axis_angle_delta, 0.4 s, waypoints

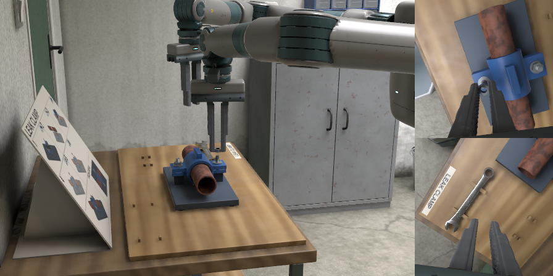R 596 -375 984, -1 0 -100, 91 40 -1, 20. L 584 -124 922, 0 0 -100, 98 -21 0, 16. Base. Camera 918 1166 1342, -22 -93 -29, -97 23 -1

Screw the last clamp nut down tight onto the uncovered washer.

right position: 0.0 0.0 0.0; rotation: 0.17 -0.05 0.98 0.6
left position: 0.0 -0.1 -0.6; rotation: -0.55 -0.42 0.72 0.3; gripper: 0.0
base: 0.0 0.1 0.0
